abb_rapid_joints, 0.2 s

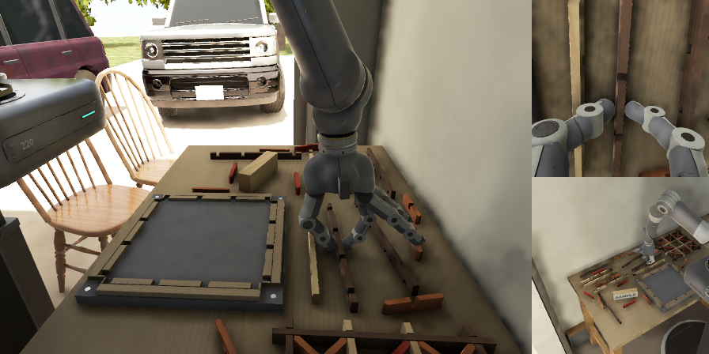R joints -36 50 -25 112 41 27 -34, 556 127 30, 9 0 -100, 100 4 9, 11, tips 0 -19 176, 30 125 157, 0 15 178, -30 125 157. Torso joints 880. Base. Camera 472 -365 396, -8 89 -44, 100 8 -3
MoveAbsJ [-35.9,49.5,-24.7,112.2,41.2,27.0,-34.3], vmax, fine, tool0;
g_MoveTo 10.6;
Set_thumb [0.0,-18.6,175.6];
Set_index [30.3,125.0,156.6];
Set_middle [0.0,15.4,178.4];
Set_ring [-30.3,124.9,156.6];
Set_torso [880.4];
Set_base [0.0,0.0,0.0];

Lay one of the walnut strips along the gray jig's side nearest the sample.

MoveAbsJ [-35.8,49.5,-24.6,112.2,41.4,26.9,-34.3], vmax, fine, tool0;
g_MoveTo 2.2;
Set_thumb [0.0,-14.6,175.6];
Set_index [30.3,124.2,157.1];
Set_middle [0.0,9.3,177.4];
Set_ring [-30.3,125.0,156.5];
